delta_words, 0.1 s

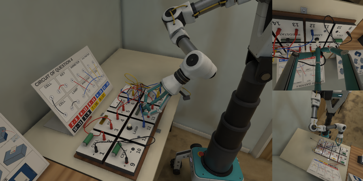R 33 549 599, -65 76 1, -54 -45 -71, 16, tips 0 2 196, 18 9 199, 19 -10 178. Base. Camera 711, 0 60 80, 100 0 0

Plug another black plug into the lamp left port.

R left 15 down 36 near 42 ccw 1 tipleft 6 close 15t500504498i483494494m499499500 B500500500
